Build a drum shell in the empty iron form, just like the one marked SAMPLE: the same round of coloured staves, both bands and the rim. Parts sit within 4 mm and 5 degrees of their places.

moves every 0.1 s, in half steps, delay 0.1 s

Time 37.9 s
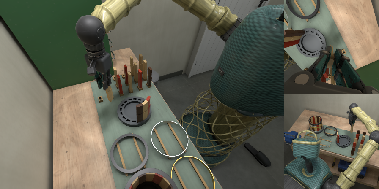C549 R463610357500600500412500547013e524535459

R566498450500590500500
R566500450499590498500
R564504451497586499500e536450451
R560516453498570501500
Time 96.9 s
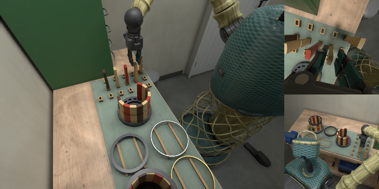C549 R492624419500600500592500539029e557503498

R502512499500500500478
R500506500
hold
hold
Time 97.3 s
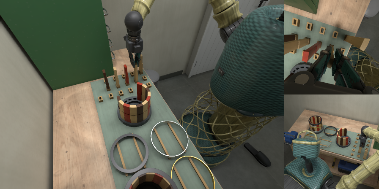C549 R492626419500600500592500539013e556504498

R500498500
R502480499
R502452499
R501418497500496500500
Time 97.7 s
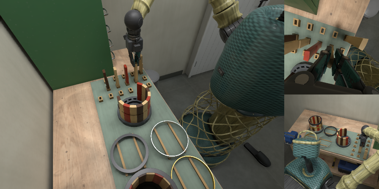C549 R492624419500600500592500539013e556504498

R500392496500488500500
R497380488502470499500
R495378473502454499500
R493388448500442500500
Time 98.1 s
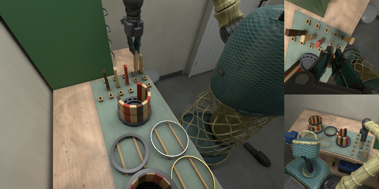C549 R491600417499600500585500553013e564500502

R489404423499438498500
R486440397501438497500
R484480379502436499500
R484526379500436500500
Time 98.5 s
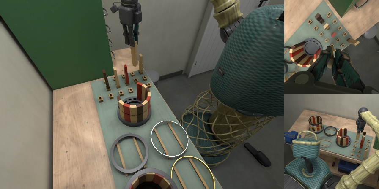C549 R489583399500600501553499585013e560500496

R490562392498438501500
R496594419498440501500
R500612442498446501500
R505612465497466499500
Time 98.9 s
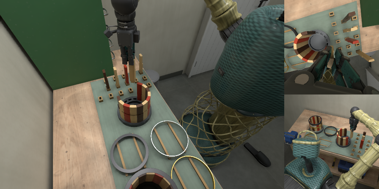C549 R487598379500600501511499599013e546508481

R507598480497484499500
R506578490
R506558494
R502530496
